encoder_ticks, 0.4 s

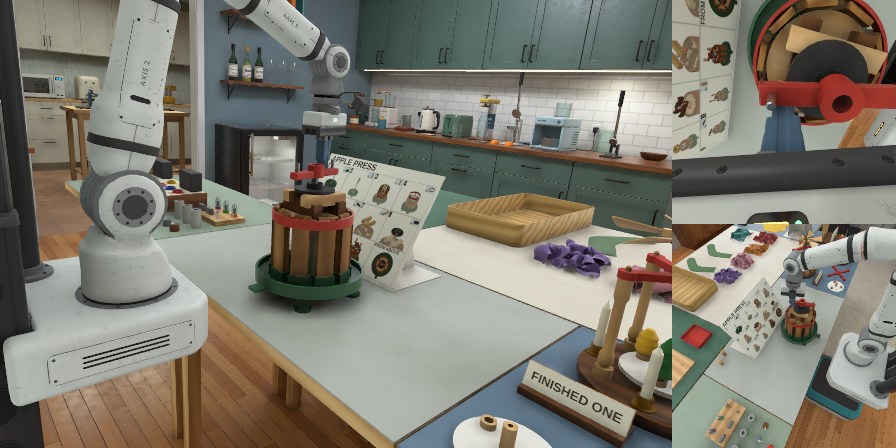R joints 0 5 112 0 63 70, 481 4 276, -1 1 -100, -94 -35 0, 0. Torso joints 409. Base. Camera -151 -797 428, 63 73 -26, 77 -63 7
2044,2109,3320,2052,2767,2843,0,409,0,0,2048

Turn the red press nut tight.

2171,2075,3362,2051,2757,2538,0,409,0,0,2048
